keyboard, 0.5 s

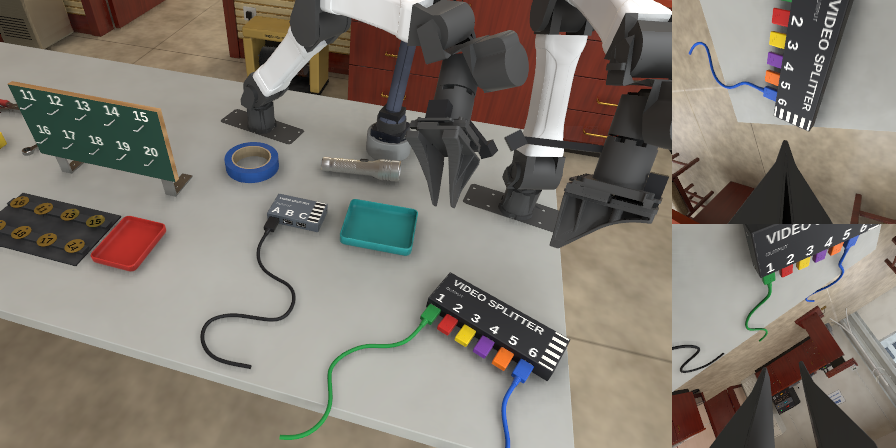R 172 455 534, -23 60 -77, 81 -33 -49, 25. L 307 448 448, -17 88 -44, 59 45 67, 0. Camera 1419, 2 69 72, 100 -2 0

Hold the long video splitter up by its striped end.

L> d7 f43 s37 i16 e2 z75
